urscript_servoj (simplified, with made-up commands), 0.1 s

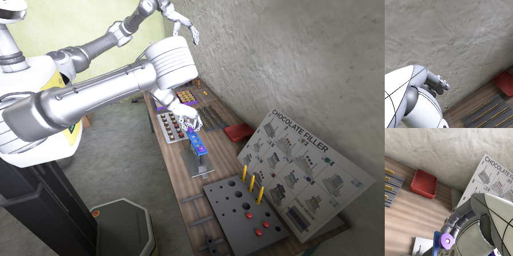R joints 104 30 -103 102 -115 76 -59, 580 -10 156, 2 0 -100, 94 -35 2, 24, tips 15 30 134, 26 69 136, 7 71 135, -11 46 60. L joints 80 65 -42 112 73 -97 60, 656 251 472, 0 0 -100, -100 0 0, 104, tips 9 10 133, 25 -112 135, 6 -113 135, -11 -113 131. Torso joints 743. Base. Camera 371 -698 697, 24 76 -60, 94 -33 -4
right: servoj([1.8101, 0.5251, -1.8046, 1.7728, -2.0153, 1.3219, -1.0283])
right: rq_move(195)
right: set_thumb([0.015, 0.030, 0.134])
right: set_index([0.026, 0.069, 0.136])
right: set_middle([0.007, 0.071, 0.135])
right: set_ring([-0.011, 0.046, 0.060])
left: servoj([1.3907, 1.1404, -0.7363, 1.9629, 1.2779, -1.6950, 1.0392])
left: rq_move(0)
left: set_thumb([0.009, 0.010, 0.133])
left: set_index([0.025, -0.112, 0.135])
left: set_middle([0.006, -0.113, 0.135])
left: set_ring([-0.011, -0.113, 0.131])
set_torso([0.743])
set_base([0.000, 0.000, 0.0000])

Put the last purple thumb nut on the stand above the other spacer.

right: rq_move(185)
right: set_thumb([0.015, 0.027, 0.134])
right: set_index([0.026, 0.071, 0.136])
right: set_middle([0.007, 0.073, 0.135])
right: set_ring([-0.012, 0.046, 0.060])
set_base([0.000, 0.000, -0.0002])
